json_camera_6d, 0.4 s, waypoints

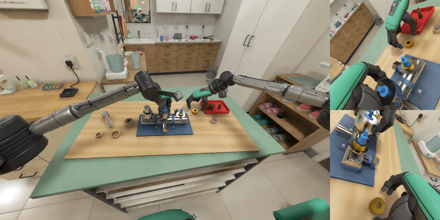R 180 -13 643, -2 74 67, -94 -24 24, 55, tips 15 12 124, 24 82 125, 6 82 125, -10 41 66, -21 39 59. L -4 7 532, -1 74 67, -42 60 -68, 49, tips 16 -16 124, 23 -80 125, 6 -79 125, -10 -43 55, -22 -42 51. Base. Head -11 36. Camera 1333, 2 -75 -67
{"right": {"position": [0.180, -0.013, 0.643], "rotation": [-0.338, 0.630, -0.699, -0.941, -0.241, 0.239], "gripper": 0.055, "thumb": [0.015, 0.012, 0.124], "index": [0.024, 0.082, 0.125], "middle": [0.006, 0.082, 0.125], "ring": [-0.010, 0.041, 0.066], "little": [-0.021, 0.039, 0.059]}, "left": {"position": [-0.004, 0.007, 0.532], "rotation": [0.906, 0.290, -0.308, -0.423, 0.602, -0.677], "gripper": 0.049, "thumb": [0.016, -0.016, 0.124], "index": [0.023, -0.080, 0.125], "middle": [0.006, -0.079, 0.125], "ring": [-0.010, -0.043, 0.055], "little": [-0.022, -0.042, 0.051]}, "base": [0.000, 0.000, 0.000], "head": [-0.197, 0.635]}

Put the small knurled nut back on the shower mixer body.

{"right": {"position": [0.181, -0.001, 0.655], "rotation": [-0.338, 0.630, -0.699, -0.941, -0.241, 0.239], "gripper": 0.039, "thumb": [0.015, 0.022, 0.124], "index": [0.024, 0.072, 0.125], "middle": [0.006, 0.072, 0.125], "ring": [-0.010, 0.041, 0.066], "little": [-0.022, 0.039, 0.060]}, "left": {"position": [-0.004, 0.007, 0.533], "rotation": [0.902, 0.295, -0.314, -0.431, 0.600, -0.674], "gripper": 0.035, "thumb": [0.016, -0.018, 0.124], "index": [0.023, -0.079, 0.125], "middle": [0.006, -0.078, 0.125], "ring": [-0.010, -0.043, 0.056], "little": [-0.021, -0.041, 0.051]}, "base": [0.000, 0.000, 0.000], "head": [-0.196, 0.635]}
